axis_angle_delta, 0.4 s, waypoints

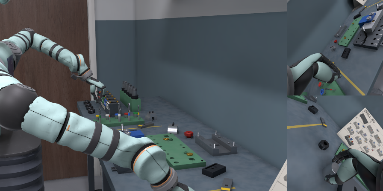R 497 -539 39, 0 0 -100, 100 0 0, 40, tips 13 13 105, 20 66 105, 6 66 106. L 424 326 155, 0 0 -100, -97 26 0, 0, tips 12 -34 104, 15 -43 105, 6 -37 57. Base. Camera 206 -1239 500, 26 94 -20, 96 -27 -1

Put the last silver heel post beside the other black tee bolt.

right position: -0.1 0.0 -1.1; rotation: -0.18 -0.25 0.95 0.5; gripper: 3.9; thumb: 0.0 0.1 0.0; index: 0.0 0.0 0.0; middle: 0.0 0.0 0.0
left position: 0.0 0.1 0.0; rotation: -0.75 -0.66 0.11 0.2; thumb: 0.0 -0.3 0.0; index: 0.0 0.3 -0.1; middle: 0.0 0.0 0.0
base: 0.0 0.0 0.0
